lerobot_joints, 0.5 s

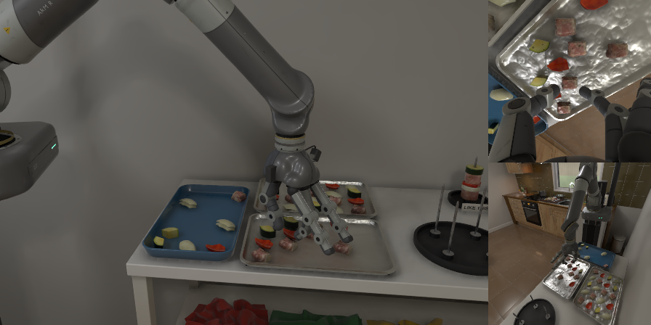R joints 8 46 1 90 -15 49 36, 664 -77 58, 1 -1 -100, 57 -82 2, 35, tips 0 -30 176, 30 123 159, 0 28 178, -30 123 159. Torso joints 850. Base. Camera 455 -827 491, 14 93 -35, 99 -15 -1
{"j1.pos": 7.9, "j2.pos": 46.3, "j3.pos": 1.1, "j4.pos": 90.5, "j5.pos": -14.9, "j6.pos": 49.4, "j7.pos": 36.4, "grip.pos": 23, "thumb_x.pos": 0.0, "thumb_y.pos": -30.2, "thumb_z.pos": 176.1, "index_x.pos": 30.3, "index_y.pos": 122.7, "index_z.pos": 158.8, "middle_x.pos": 0.0, "middle_y.pos": 28.0, "middle_z.pos": 177.9, "ring_x.pos": -30.3, "ring_y.pos": 122.6, "ring_z.pos": 158.9, "t1.pos": 849.6, "forward.pos": 0.0, "left.pos": 0.0, "turn_left.pos": 0.0}

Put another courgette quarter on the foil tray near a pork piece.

{"j1.pos": -2.0, "j2.pos": 34.0, "j3.pos": -9.4, "j4.pos": 112.4, "j5.pos": -4.4, "j6.pos": 39.3, "j7.pos": 70.2, "grip.pos": 23, "thumb_x.pos": 0.0, "thumb_y.pos": -30.3, "thumb_z.pos": 176.1, "index_x.pos": 30.3, "index_y.pos": 124.6, "index_z.pos": 156.8, "middle_x.pos": 0.0, "middle_y.pos": 28.2, "middle_z.pos": 177.9, "ring_x.pos": -30.3, "ring_y.pos": 125.1, "ring_z.pos": 156.4, "t1.pos": 849.6, "forward.pos": -0.2, "left.pos": 0.0, "turn_left.pos": 0.0}
